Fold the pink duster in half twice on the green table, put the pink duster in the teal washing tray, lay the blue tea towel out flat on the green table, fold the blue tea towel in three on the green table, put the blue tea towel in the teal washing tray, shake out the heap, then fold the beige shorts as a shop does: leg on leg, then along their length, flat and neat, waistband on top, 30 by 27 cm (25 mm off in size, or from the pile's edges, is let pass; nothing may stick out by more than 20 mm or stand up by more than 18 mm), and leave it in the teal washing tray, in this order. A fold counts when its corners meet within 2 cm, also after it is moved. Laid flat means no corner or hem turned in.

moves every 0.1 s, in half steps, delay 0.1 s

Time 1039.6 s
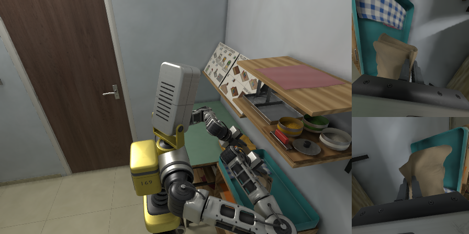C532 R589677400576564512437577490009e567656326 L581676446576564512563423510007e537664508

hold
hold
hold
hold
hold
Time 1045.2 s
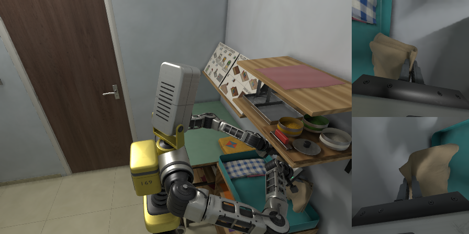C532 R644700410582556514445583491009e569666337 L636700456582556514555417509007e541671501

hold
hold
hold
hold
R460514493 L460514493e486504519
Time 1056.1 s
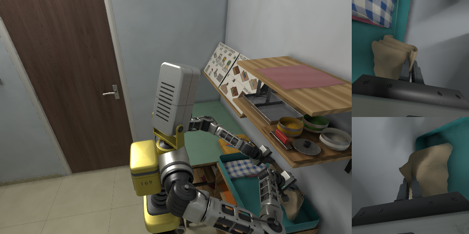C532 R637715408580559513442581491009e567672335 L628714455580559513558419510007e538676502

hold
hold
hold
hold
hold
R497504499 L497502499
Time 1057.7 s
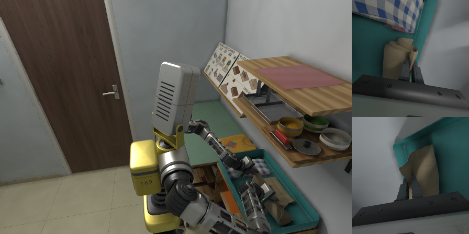C532 R615732405579560513440580490009e561682329 L607732451578561513560421510007e529686506

hold
hold
hold
R495506498 L493506499
R486512497499500503500 L486512497499500503500
R479518496500500504500 L480518498500500504500
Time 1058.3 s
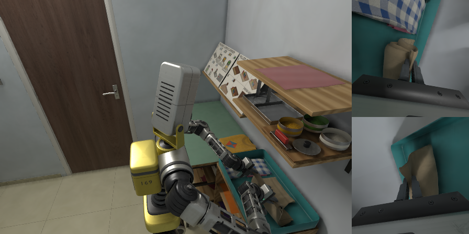C532 R615734405578562513439579490009e561682328 L606733451578561513561421510007e528686506

R476522495498500505500 L477520497500500504500
R472526495498500505500 L472526497499500507500
R472528495499500507500 L472528497499500507500
R472530495500500509500 L472530495499500507500
R472532495498500510500 L472530495498500510500
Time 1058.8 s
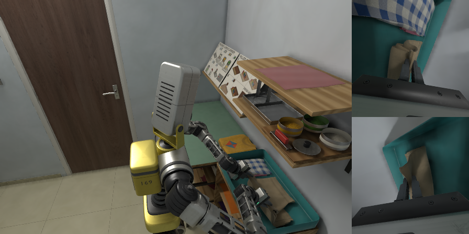C532 R608740404574566512435575489009e559685328 L599739450574566512565425511007e526689506

R474532496498500512500e498504501 L474532496498500512500
R474532496498500512500 L475532498498500512500
R476532495497500512500 L476532495497500514500
R477530497497500514500 L477528497497500514500
R481522497497500514500 L481522497497500512500
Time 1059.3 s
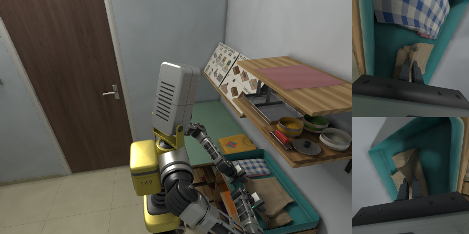C532 R600749402567573511428568488009e557687328 L592748449567573511573432512007e524691506

R486516497498500512500 L484516498498500512500
R490512498499500507500 L490512498500500509500
R493510499498500505500 L493508499498498505500
hold
L498502501499500503500
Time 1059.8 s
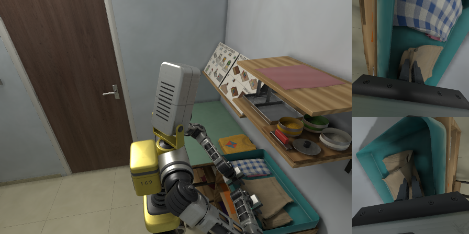C532 R597753402560579510422561487009e557688328 L588752448560579510578439513007e524692505

hold
hold
R495506498500500504500 L496506500500500504500e506494499
R493512499499500507500 L493510499499500507500
R495510498501500506500 L496508500
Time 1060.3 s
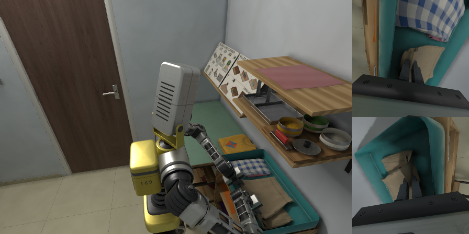C532 R596754402559580510421560487009e557688328 L588753448559581509579441513007e524692505

L498504501
hold
hold
R504498500498500501511 L504498500501500502512
R509496500 L510494502
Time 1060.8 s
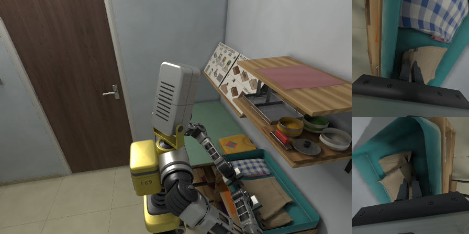C532 R596755402557582510419558487009e557688328 L587754448557582509580442513007e524692505

R507496501500500500500
hold
hold
hold
R497496499 L495496498
R491492500 L490492498
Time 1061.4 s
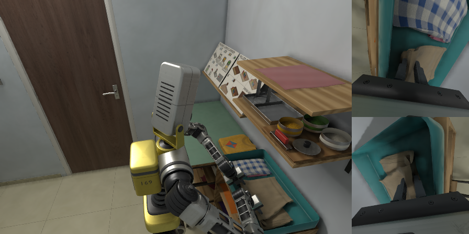C532 R597754402557582509419557487020e557688328 L588753448556582509581443513019e525691505

R486486497 L486488497
R483484496 L484484498
R483480496 L481480497
R484478498 L483478496
R484476498 L486476497
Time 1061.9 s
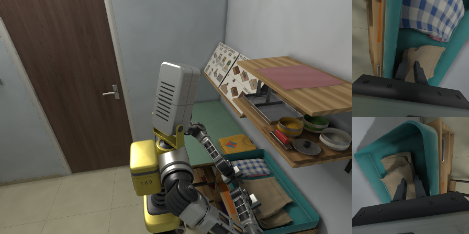C532 R593751401557582510419557487020e557687326 L584750447557582509581443513019e524690507

R486476497 L487476499
R488478498 L488476498
R490480498 L492478497
R493484499 L495484498
R497488499 L496490500
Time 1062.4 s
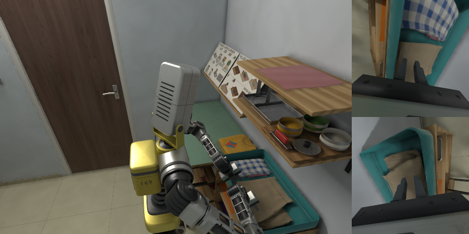C532 R589744401557582510419557487020e557685325 L581743447557582509581443513019e524689508

L498494501
R500498500
hold
hold
R502502499500500504500e507490501 L501502502500500504500
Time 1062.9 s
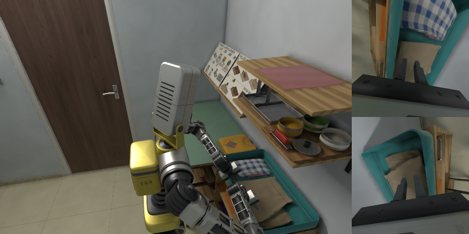C532 R589743400557582509419557487020e558684324 L581742447557582509581443513019e524688509

R504502498498500512495e510486502 L503504503498500512496
R507502497496500517500 L507504506496500517500
R507502497496500521497 L508504508495500519496
R507504497497500523500 L508504508497500523500
R509502496497500523497 L508504508496500526497
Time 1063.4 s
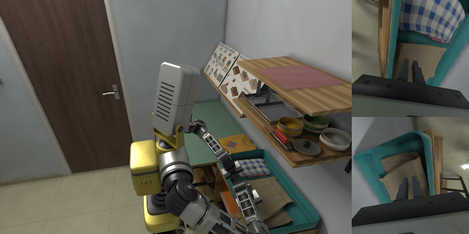C532 R590743400544589507412545486012e560682325 L582743448545589507588455515011e525687509

R508502494496500526500 L508504508496500526500
R508502494496500526500 L507504510496500526500
R508502494496500526500 L507504510496500526500
R508502494495500524492 L508502508495500524493
R507502495496500521500 L507502506496500521500
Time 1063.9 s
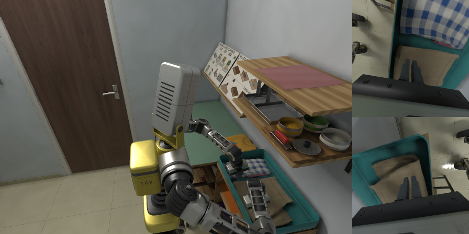C532 R593744398522597504404522484000e562679327 L584744451522598504596478516000e529684507

R507500497498500520500 L505502507497500519500
R506500498498500516500 L504502505497500514500
R504500498498500510500 L503502503498500512500
R502500499498500505500
hold
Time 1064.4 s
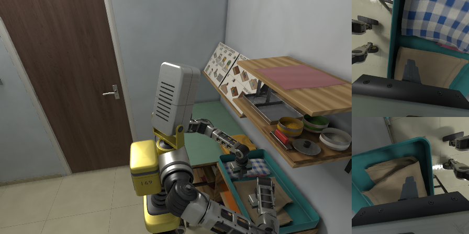C532 R594744397507600502402508484000e564678330 L585744452507600501598493516000e532683504

hold
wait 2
R499502498 L501500502
L501502502
L501502502
hold
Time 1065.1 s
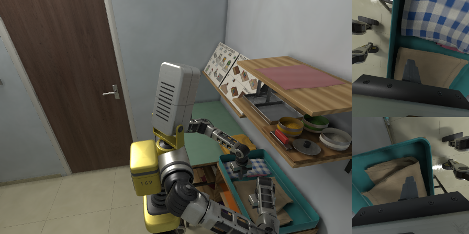C532 R594744397507600501402507484000e564678331 L585745452507600501598493516000e533683504

hold
R507502501501494502513 L503502503499500503512
R514504503499490503535 L509504507499500503532
R521506504499486503500 L515506509499500503500
R523510503499480503530 L517508508500498504526
R521514504498478505500 L517512508500498504500
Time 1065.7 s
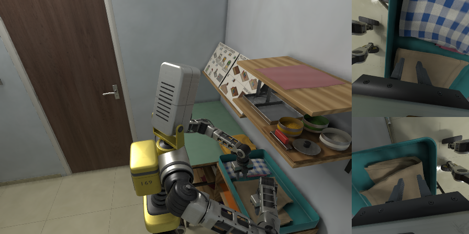C532 R597745398505600501403506477035e564677332 L587746453505600501598494516032e533683504

R520516502498478505526 L514516507500498504524
R517518504498476505500 L509520507498498505500e507498491
R510522502500478504503 L506522504498500505503
R504526500499484503500 L503526503
R502530499 L500530500
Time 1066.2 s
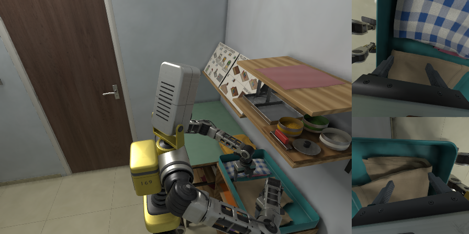C532 R602750399500600501410501457090e565678338 L590750455500600500598500518084e535683500

R500530500 L500528500
R498526501 L500526500
R500520500 L500520500500498500500
R500514500 L500514500
R500508500 L500508500
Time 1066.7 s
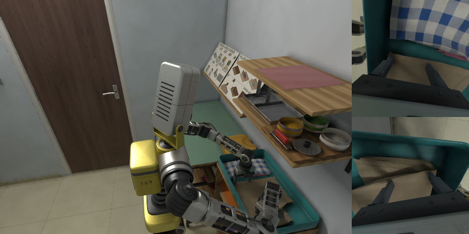C532 R602757398500600500411500454090e564681340 L590757455500600500598500518084e535686498

hold
hold
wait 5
R500506500 L500504500
R500510500 L500508500
R500512500 L500512500
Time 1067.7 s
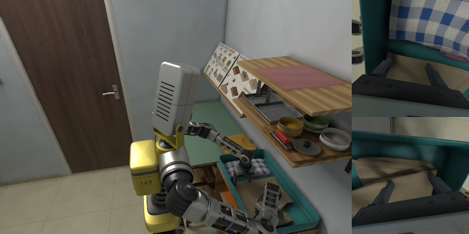C532 R602758398500600500411500454090e564682341 L590758455500600500598500519084e535686498

R500512500 L500512500
hold
hold
L500504500
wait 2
R499496498 L498496501
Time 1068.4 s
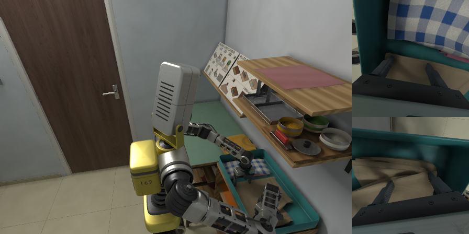C532 R602760399500600500411500454090e564683341 L591760455500600500598500519084e535687497

R499488498 L498486501
R501478497 L500476500
R502468499 L502468499
R500464500 L500464500
R500466500e506480489 L500466500
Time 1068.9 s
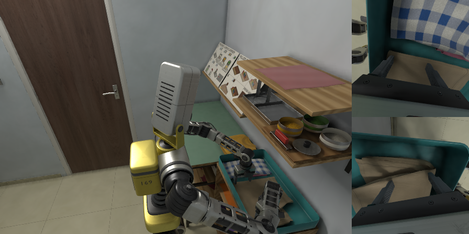C532 R602754398500600500411500454090e565681340 L590754455500600500598500519084e535685499

R500474500e509480496 L500474500
R500484500e503492497 L500484500
R500492500e502496499 L500492500
Re500498500
hold
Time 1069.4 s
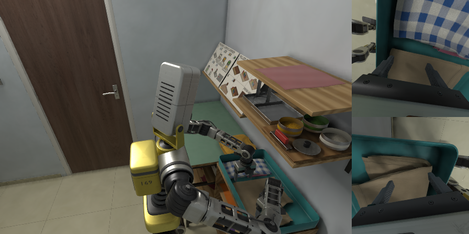C532 R602749398500600500411500454090e566677338 L590749455500600500598500519084e535683500

L500502500
hold
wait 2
R501500502
hold
hold
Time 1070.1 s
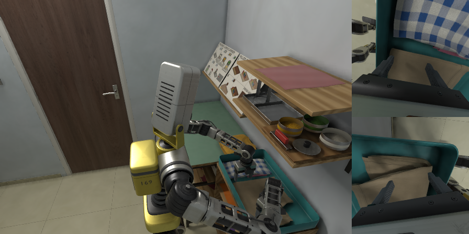C532 R602749398500600500411500454090e566677338 L590749455500600500598500519084e535683500

hold
L498500496500494500500
R503500503500498500500 L498500490500484500500
R506498504 L496498486500476500500
R508498503500500500503 L495498483500472500500
